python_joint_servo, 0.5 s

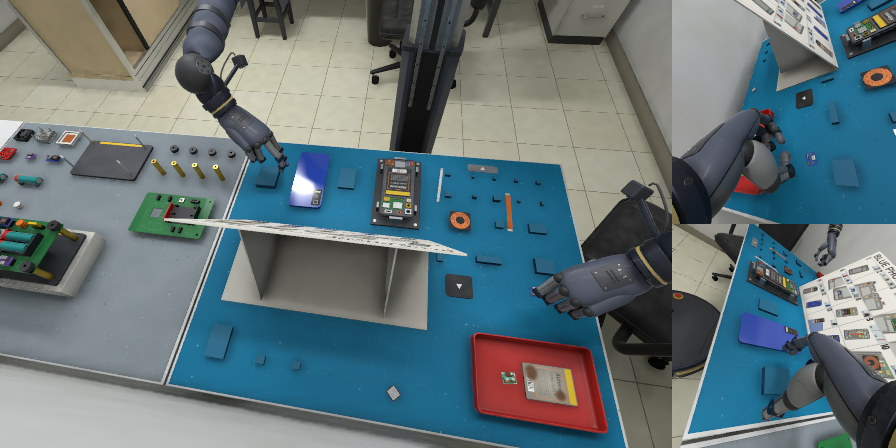R joints -14 49 -3 100 83 -66 -74, 353 -331 63, 0 1 -100, 29 96 1, 94, tips 15 -8 124, 24 101 126, 6 102 125, -10 40 66, -21 39 60. L joints 28 43 -35 70 85 -60 -60, 533 306 65, -5 -3 -100, -52 85 0, 5, tips 18 -33 106, 18 -61 108, 7 -43 74, -10 -40 66, -21 -40 59. Torso joints 843. Base. Camera 804 9 649, -46 -18 -87, -27 96 -5
right.servo_j([-0.249, 0.847, -0.052, 1.740, 1.444, -1.157, -1.299])
right.gripper.move(0.094)
right.move_thumb(0.015, -0.008, 0.124)
right.move_index(0.024, 0.101, 0.126)
right.move_middle(0.006, 0.102, 0.125)
right.move_ring(-0.010, 0.040, 0.066)
right.move_little(-0.021, 0.039, 0.060)
left.servo_j([0.487, 0.756, -0.617, 1.225, 1.485, -1.041, -1.050])
left.gripper.move(0.005)
left.move_thumb(0.018, -0.033, 0.106)
left.move_index(0.018, -0.061, 0.108)
left.move_middle(0.007, -0.043, 0.074)
left.move_ring(-0.010, -0.040, 0.066)
left.move_little(-0.021, -0.040, 0.059)
torso.move(0.843)
base.move(0.000, 0.000, 0.000)

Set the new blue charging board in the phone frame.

right.gripper.move(0.095)
right.move_thumb(0.015, -0.009, 0.124)
right.move_ring(-0.010, 0.041, 0.066)
left.servo_j([0.513, 0.698, -0.639, 1.042, 1.564, -1.182, -1.428])
left.gripper.move(0.004)
left.move_middle(0.006, -0.043, 0.074)
left.move_little(-0.021, -0.039, 0.058)
base.move(0.000, 0.000, -0.001)
